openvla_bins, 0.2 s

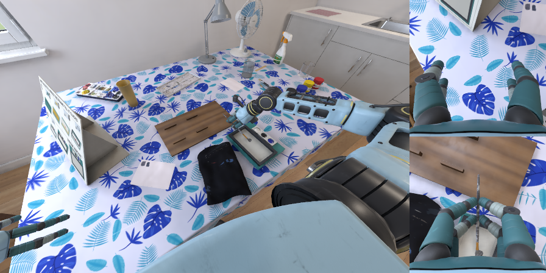R 132 -70 668, -43 28 86, 56 -66 50, 0, tips 19 -7 130, 19 9 130, -19 8 130, -19 -8 131. L -456 244 372, -1 13 99, 100 -1 1, 112, tips 19 66 131, 19 -66 131, -19 -66 131, -19 66 131. Base. Head -26 52. Camera 566, 0 -61 -79

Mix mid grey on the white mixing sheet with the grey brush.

132 127 129 128 128 128 0 128 128 128 128 128 128 128 128 128 128 128 128 128 128 128 128 128 128 255 128 128 128 128 128 128 128 128 128 128 128 128 128 128 128 128 128
